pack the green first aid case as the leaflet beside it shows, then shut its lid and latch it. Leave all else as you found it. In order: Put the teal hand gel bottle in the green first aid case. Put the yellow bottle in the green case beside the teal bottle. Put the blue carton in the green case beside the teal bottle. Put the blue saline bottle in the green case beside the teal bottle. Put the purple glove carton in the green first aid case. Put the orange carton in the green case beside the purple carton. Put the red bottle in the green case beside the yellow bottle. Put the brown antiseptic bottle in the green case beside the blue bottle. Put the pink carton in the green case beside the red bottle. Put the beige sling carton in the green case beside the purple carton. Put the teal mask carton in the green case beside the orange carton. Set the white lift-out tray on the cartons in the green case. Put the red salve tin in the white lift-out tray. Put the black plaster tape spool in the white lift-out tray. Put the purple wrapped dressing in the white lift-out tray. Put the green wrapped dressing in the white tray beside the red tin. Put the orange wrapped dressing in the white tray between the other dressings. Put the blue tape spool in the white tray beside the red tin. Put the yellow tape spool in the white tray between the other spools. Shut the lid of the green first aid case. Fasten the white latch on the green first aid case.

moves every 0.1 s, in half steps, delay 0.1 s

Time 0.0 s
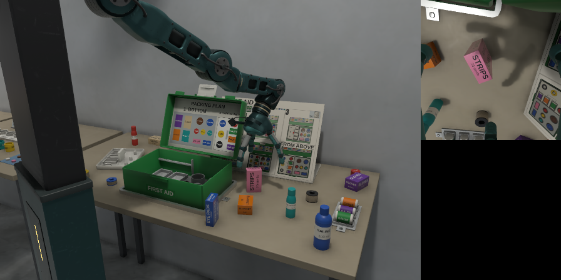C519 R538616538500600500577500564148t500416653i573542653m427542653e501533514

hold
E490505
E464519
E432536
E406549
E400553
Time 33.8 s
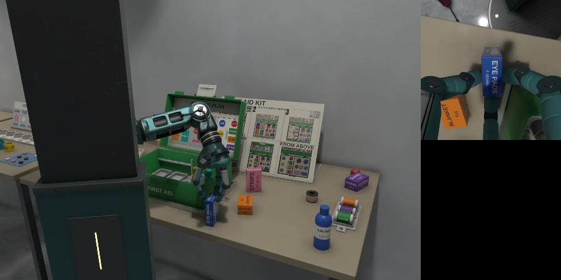C519 R499625488496599487434507575027t500480653i521512653m481511653e427571488

Rt500503498i496498498m504498498
Rt500506497i492495497m508495496
Rt500510496i489493495m511494495
hold
Rt500508497
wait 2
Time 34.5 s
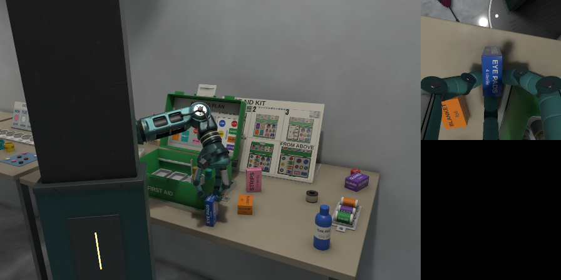C519 R499625488496599487434507575024t500481652i519511652m483510652e427571488

R500486500
R500468500
R505454504500498500500
R512450512500492500500
R525452527500484500500
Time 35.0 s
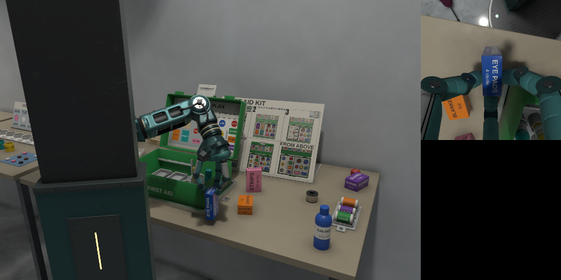C519 R500617489496599487433507574024t500481652i519511652m483510652e429571489

R535460539499476502500
R534470536499478502500
R525482527502484501500
R513492515502492501500
hold
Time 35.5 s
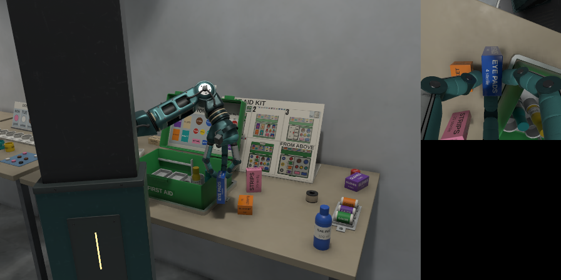C519 R507610497497599487422506562024t500481652i519511652m483510652e435570491

hold
hold
hold
B493500500
Ri491493496m509495496 B480500500
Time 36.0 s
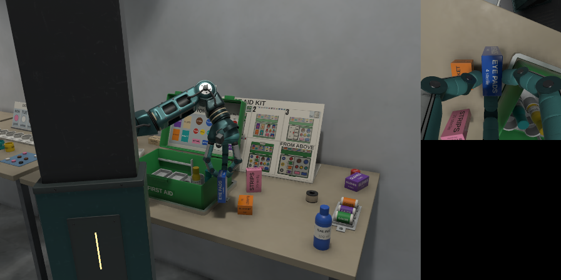C519 R507610496497599487422506562024t500481652i519511652m483510652e436570491

Ri491493496 B465500500
Ri491493496 B453500500
Ri491493496 B444500500
Ri491493496m509496496 B438500500
Ri491493495 B436500500
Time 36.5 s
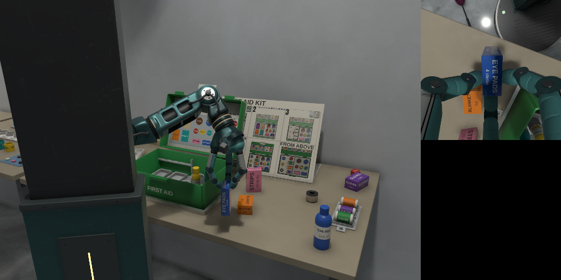C519 R510610471497599487422506562024t500481652i519511652m483510652e438570467

Ri491493495 B437500500
Ri491493495 B443500500
Ri491493496 B452500500
Ri491493496 B464500500
Ri491493496 B478500500
